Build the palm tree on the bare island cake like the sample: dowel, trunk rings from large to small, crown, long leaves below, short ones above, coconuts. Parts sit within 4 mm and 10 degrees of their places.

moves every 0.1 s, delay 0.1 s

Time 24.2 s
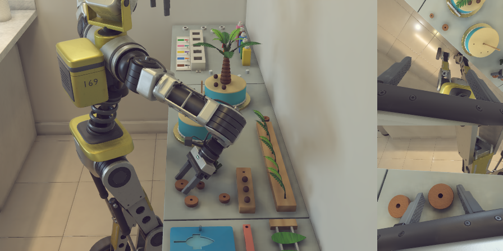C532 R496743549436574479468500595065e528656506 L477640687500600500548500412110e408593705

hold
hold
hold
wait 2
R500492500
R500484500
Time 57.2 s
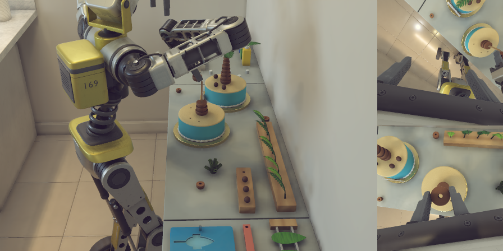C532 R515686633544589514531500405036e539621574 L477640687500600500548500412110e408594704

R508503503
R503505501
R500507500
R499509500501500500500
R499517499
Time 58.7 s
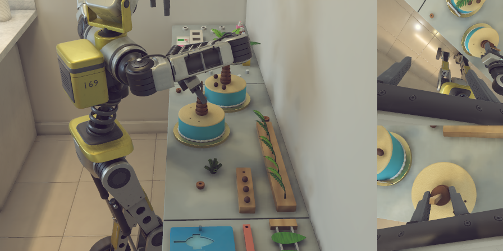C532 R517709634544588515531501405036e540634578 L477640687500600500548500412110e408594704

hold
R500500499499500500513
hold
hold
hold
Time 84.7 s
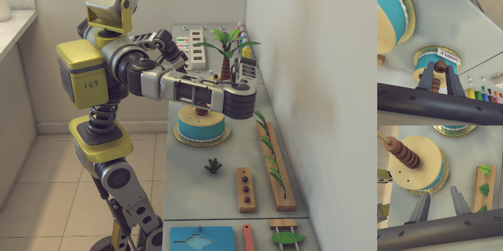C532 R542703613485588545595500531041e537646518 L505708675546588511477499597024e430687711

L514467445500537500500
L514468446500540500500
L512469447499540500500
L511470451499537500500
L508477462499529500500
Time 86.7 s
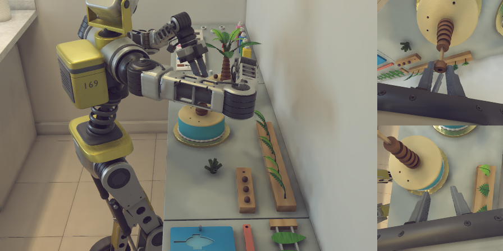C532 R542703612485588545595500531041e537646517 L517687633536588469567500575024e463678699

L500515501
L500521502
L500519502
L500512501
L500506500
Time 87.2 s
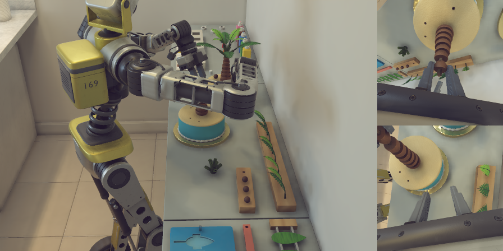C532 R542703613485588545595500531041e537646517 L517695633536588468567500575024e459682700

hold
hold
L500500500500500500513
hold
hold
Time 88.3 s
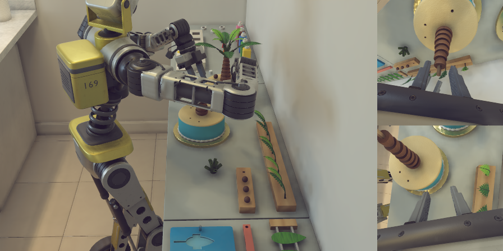C532 R542703613485588545595500531041e537646517 L515692635536588468567500575037e458682701

L497470524
L505469536e492476519
L509469543e489469523
L510468544e490472519
L510468544e491476515
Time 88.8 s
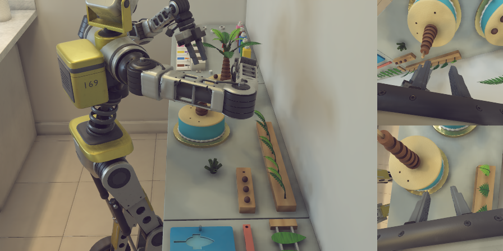C532 R542703613485588545595500531041e537645518 L517674654536588468567500575037e455668711

L510468545e490471515
L510468545e491471513
L510468545e493470510
L510470542e495471507
L509473538e494472506
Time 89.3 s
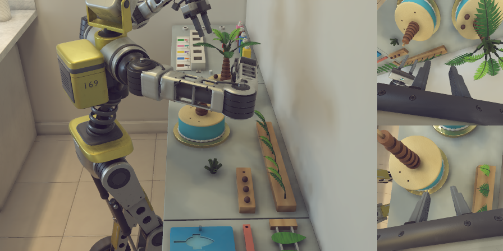C532 R542703613485588545595500531041e537646517 L522658676536588468567500574037e451656716

L507479529e495478504
L504486520e498484502
L502493510
hold
hold
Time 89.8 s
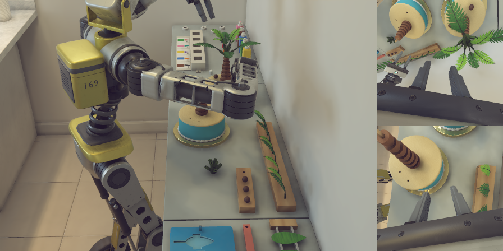C532 R542703613485588545595500531041e537646518 L525650687535588468567500574037e450645718

hold
B501500496
B502500485
B504500469
R501500499 L501500499 B506500453
R501500498 L502500499 B507500441
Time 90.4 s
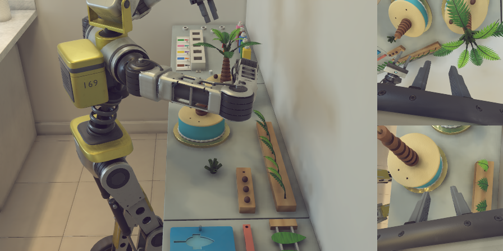C532 R543703608487588545596500527041e534645513 L529650683534588467570500571037e456645717

B508499434
L500500499 B509499431
B509499432
B508500438
B506500447
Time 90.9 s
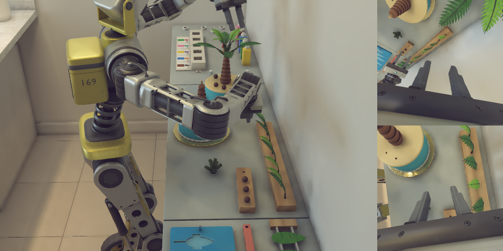C532 R548703582499588547600500503041e515645493 L552650659525588460585500552037e489645710

B505500460
B503500476
R500500501 L500500501
R500500502 L499500502
hold
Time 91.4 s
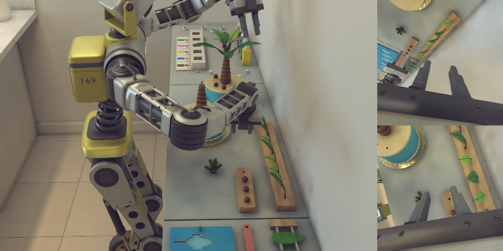C532 R547703569505588547599500490041e503646484 L562650644520588457591500541037e505645703

hold
hold
R493508500496504500500
R485517500490509501500
R476527500484514504500
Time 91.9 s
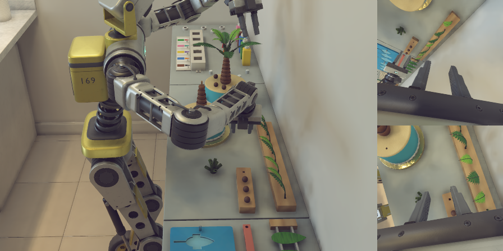C532 R545705570506590543599500486041e505645485 L561650645520588457591500542037e505645703

R469535499480519505513
R465538498478521506500
R465535498479520507500
R473527499484516507500
R482518499490511505500
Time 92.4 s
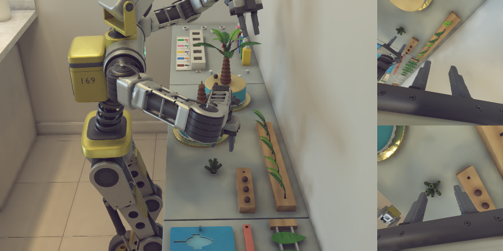C532 R528723569503600506589500455054e517650498 L561650645520588457591500542037e505645703

R491509499495506503500
R496503500
hold
hold
R500508501
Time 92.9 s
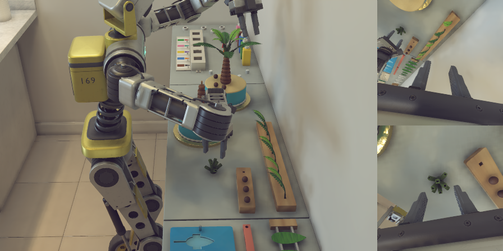C532 R525727569500600499585500448054e519651501 L561650645520588457591500541037e505645703

R499516501e502505504
R499519501501500500500
R500517501
R499514500
R500509500
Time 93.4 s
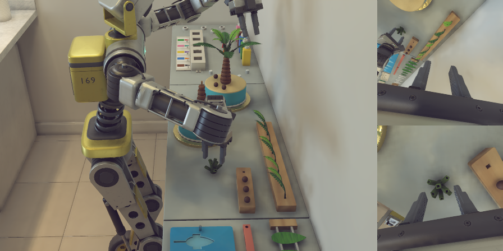C532 R524735570500600500585500448054e519655502 L561650645520588457591500542037e505645703

hold
R500501500
R500500500500500500482
hold
hold
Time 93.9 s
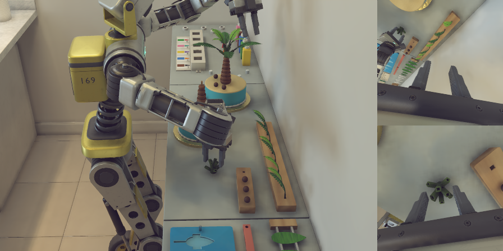C532 R524736570500600500585500448037e519655502 L561650645520588457591500542037e505645703

hold
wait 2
R500492500
R500484500
R500479500
R499478502
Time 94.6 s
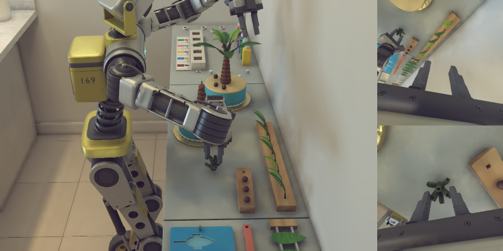C532 R524732570500600500585500448037e519654502 L561650645520588457591500541037e505645703

R498477513500501500500
R495475526500503500500
R493470538500504500500e519488534
R492464545500505500500e521484543
R491462547500505500500e520482546
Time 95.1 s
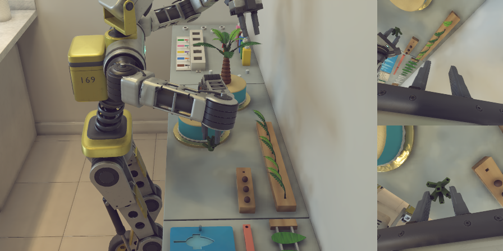C532 R522715585500600501582500443037e526646514 L561650645520588457591499542037e504645703

R490462547500505501500e515482547 Le500501501
R491461547500505500500
R491462547500505500500
R491462547500505500500
R491462547500505500500
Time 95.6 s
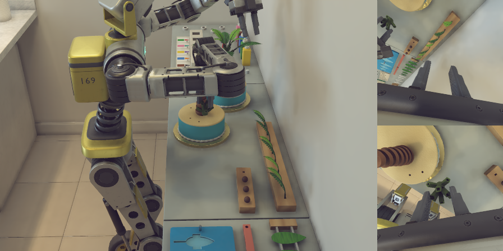C532 R518696608500600500577500436037e532638535 L561650645520588457591500541037e504645703

R491463545500505500500
R491466542500505500500
R493474532
R496483521501502500500
R499492510
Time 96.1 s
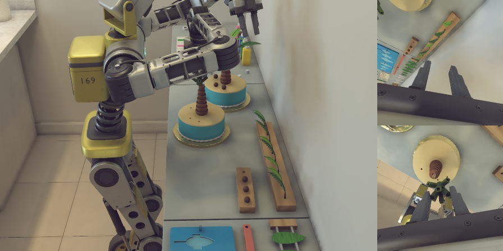C532 R514679629500600499572500431037e529628558 L561650645520588457591500541037e504645703

R500498504
hold
R500500500
R501500500
R506500505
R509501510
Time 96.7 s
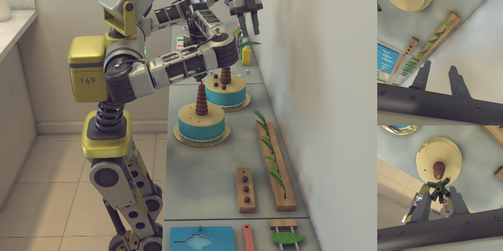C532 R514678631500600500571500430037e528627561 L561650645520588457591500541037e504645703

R507504508500500499500
R502506503
R500507501
R500507500
R500507500
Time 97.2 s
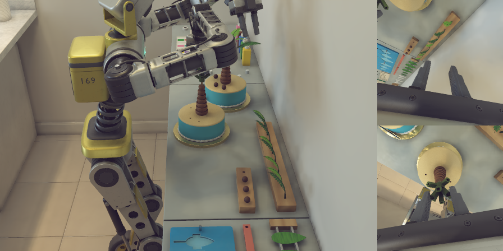C532 R516680634501600500571500430037e528629563 L561650645520588457591500541037e504645703

R500508500
R500509500
R500508500
R500505500
hold
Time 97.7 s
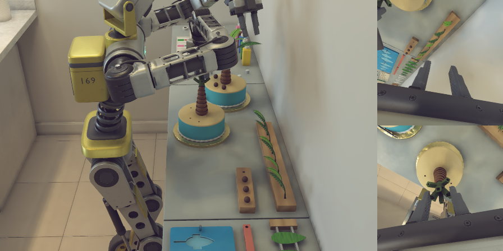C532 R516685634501600500571500430037e529631563 L561650645520588457591500541037e504645703

hold
R500500500500501500512
hold
R500500500500500500500
hold
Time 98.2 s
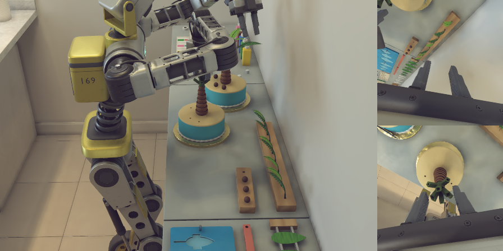C532 R516685634501600500571500429049e529631563 L561650645520588457591500541037e504645703

R500499500
R500494500
R500488500
R500482500
R502480497500498500500
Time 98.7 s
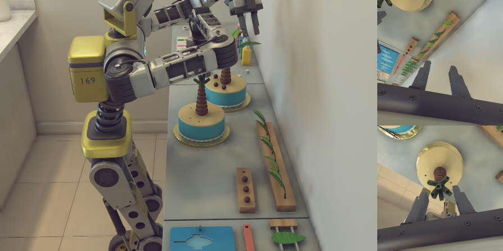C532 R516681634501600500571500430049e528629563 L561650645520588457591500541037e504645703

R512486481500490500500
R522495464500481501464
R528500453500475501500
R530500451500473500500
R531500450500472500500
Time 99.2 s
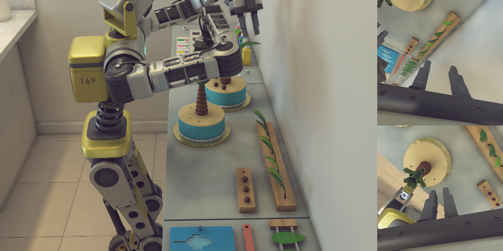C532 R527676615500600501591500458013e531630543 L561650645520588457591500541037e504645703

R531500450499472500500
R531500450499472500500
R531500450499472500500
R530500450500472500500
R531500450500472500500
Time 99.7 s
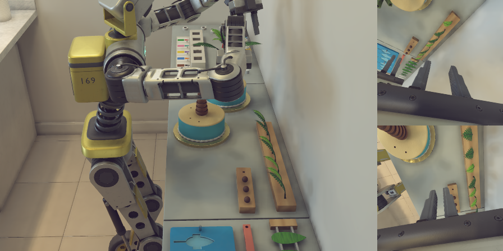C532 R542676590500600501600500503013e529634523 L561650645520588457591500541037e504645703

R531502450500471500500
R531504450499471500500
R530510451499470499500
R529517453500470500500
R527526456500470500500
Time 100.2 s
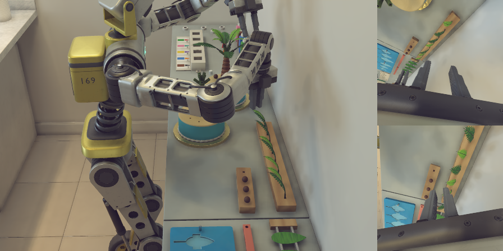C532 R558680563500600500584500554013e521639505 L561650645520588457591500541037e504645703

R525534460499470499500e489512483
R522540464499470499500e491512487
R521543467500471500500
R520545468500472500500
R520545468500472499500
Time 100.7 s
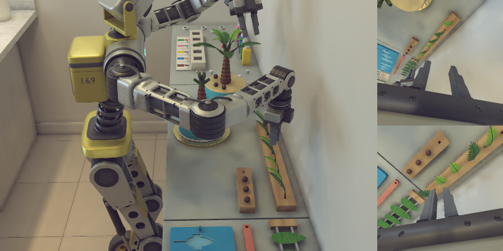C532 R571702541499600500540500592013e515648496 L561650645520588457591500542037e504645703

R518543469500473499500
R517539472500475500500
R513530479500480500500
R509520487500487499500
R505510493499493499500
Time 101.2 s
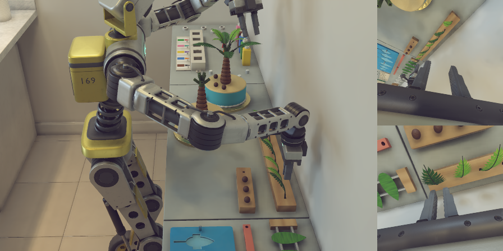C532 R579720528499600500502500600013e515655496 L561650645520588457591500542037e504645703

hold
hold
hold
hold
R502510501501501500500
R504521501
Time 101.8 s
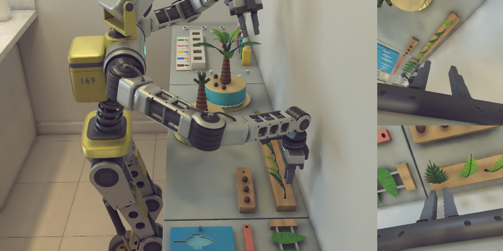C532 R579722527500600499499501600013e515656497 L561650645520588457591500541037e504645703

R504526501
R504525501
R501521501
R500517500500500499500
R499514500
